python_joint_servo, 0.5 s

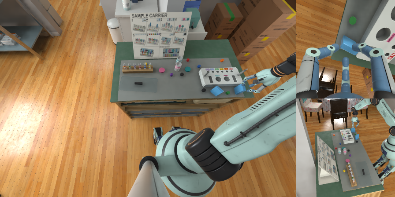R joints 55 36 90 9 50 -49, 301 -451 928, 0 0 -100, 98 -20 0, 35, tips 0 -26 147, 22 13 147, -22 13 147. Torso joints 270. Base. Camera 29 208 1493, 36 -2 -93, -4 -100 0
arm.servo_j([0.959, 0.620, 1.576, 0.149, 0.871, -0.851])
arm.gripper.move(0.035)
arm.move_thumb(0.000, -0.026, 0.147)
arm.move_index(0.022, 0.013, 0.147)
arm.move_middle(-0.022, 0.013, 0.147)
torso.move(0.270)
base.move(0.000, 0.000, 0.000)

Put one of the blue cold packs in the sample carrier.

arm.servo_j([0.956, 0.670, 1.599, 0.159, 0.798, -0.837])
arm.move_thumb(0.000, -0.026, 0.146)
